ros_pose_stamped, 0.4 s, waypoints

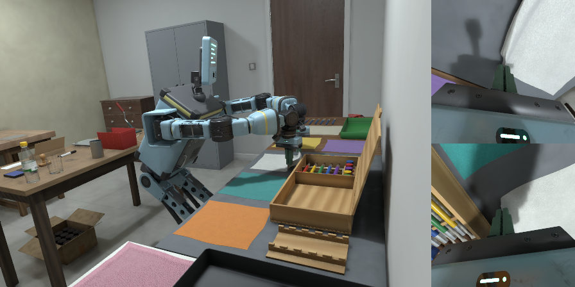R 650 -93 40, 0 0 -100, -97 23 0, 2. L 651 110 40, 1 1 -100, -97 -24 -1, 2. Base. Camera 965 -1391 495, -46 85 -25, 89 45 -9
right_pose: {position: {x: 0.6501, y: -0.0927, z: 0.0397}, orientation: {x: 0.619, y: -0.785, z: 0.002, w: 0.001}}
right_gripper: {position: 0.0021}
left_pose: {position: {x: 0.6514, y: 0.1101, z: 0.0396}, orientation: {x: -0.789, y: 0.615, z: -0.001, w: 0.007}}
left_gripper: {position: 0.0022}
base: {forward: 0.0000, left: 0.0000, turn_left: 0.000}

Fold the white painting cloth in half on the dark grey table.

right_pose: {position: {x: 0.6209, y: -0.0922, z: 0.0641}, orientation: {x: 0.622, y: -0.782, z: 0.028, w: -0.031}}
right_gripper: {position: 0.0031}
left_pose: {position: {x: 0.6214, y: 0.1105, z: 0.0645}, orientation: {x: -0.788, y: 0.613, z: -0.039, w: 0.035}}
left_gripper: {position: 0.0030}
